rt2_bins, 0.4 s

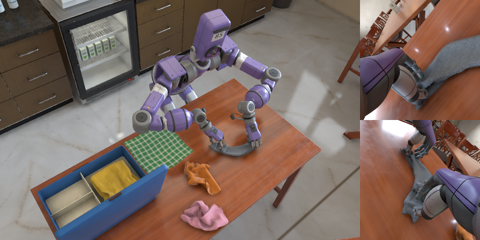R 451 -143 33, 3 1 -100, 86 51 3, 18, tips 15 32 124, 21 64 125, 4 65 125, -13 66 122. L 566 21 23, 7 13 -99, -96 28 -3, 29, tips 15 -24 124, 21 -69 126, 4 -67 125, -13 -68 122. Base. Camera 1142 -976 1486, -50 41 -77, 61 80 3

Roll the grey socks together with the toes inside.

0 128 128 117 128 128 128 195 128 128 128 128 128 128 128 128 128 128 128 128 127 129 135 123 128 127 175 128 127 128 128 129 128 128 128 128 128 128 128 128 128 128
